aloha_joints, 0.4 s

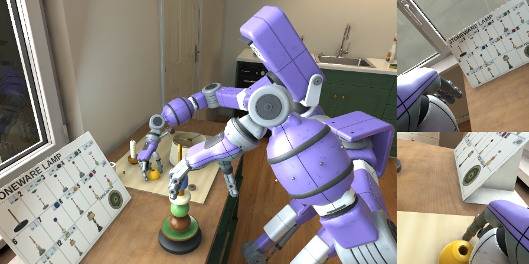R joints 88 75 -77 84 124 -46 -36, 494 -347 23, -17 29 -94, 86 51 0, 44, tips 15 5 124, 15 85 125, 6 43 74, -10 40 66. L joints 111 54 -36 109 83 -102 22, 493 230 362, 0 0 -100, -91 42 0, 96, tips 15 12 123, 21 -106 124, 4 -106 125, -13 -107 122. Torso joints 372. Base. Camera 675 669 722, -31 -84 -44, -94 34 3
[1.944, 0.951, -0.625, 1.901, 1.449, -1.786, 0.390, 1.00, 0.015, 0.012, 0.123, 0.021, -0.106, 0.124, 0.004, -0.106, 0.125, -0.013, -0.107, 0.122, 1.540, 1.302, -1.351, 1.467, 2.158, -0.810, -0.632, 0.46, 0.015, 0.005, 0.124, 0.015, 0.085, 0.125, 0.006, 0.043, 0.074, -0.010, 0.040, 0.066, 0.372, 0.000, 0.000, 0.000]

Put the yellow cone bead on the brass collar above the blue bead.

[1.945, 0.950, -0.626, 1.900, 1.449, -1.787, 0.390, 1.00, 0.015, 0.012, 0.123, 0.021, -0.106, 0.124, 0.004, -0.106, 0.125, -0.013, -0.107, 0.122, 1.537, 1.302, -1.351, 1.466, 2.162, -0.806, -0.638, 0.23, 0.015, 0.013, 0.124, 0.015, 0.079, 0.125, 0.006, 0.043, 0.074, -0.010, 0.041, 0.066, 0.372, 0.000, 0.000, 0.000]
